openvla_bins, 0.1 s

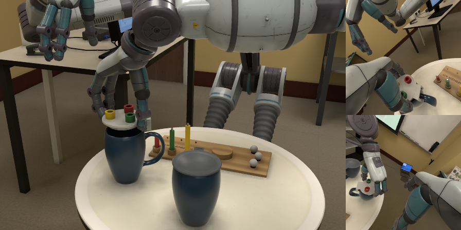R -220 -157 853, -1 92 40, -38 36 -85, 119, tips 21 -13 152, 30 130 154, 6 130 155. L -105 1 801, 0 92 39, 79 24 -57, 83, tips 22 -7 154, 33 -110 155, 9 -110 154. Camera 474, 1 -92 -40

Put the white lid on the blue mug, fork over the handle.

128 128 128 128 128 128 255 128 128 128 128 128 128 128 128 128 128 130 129 128 129 128 146 128 128 128 128 128 128 128 128 128
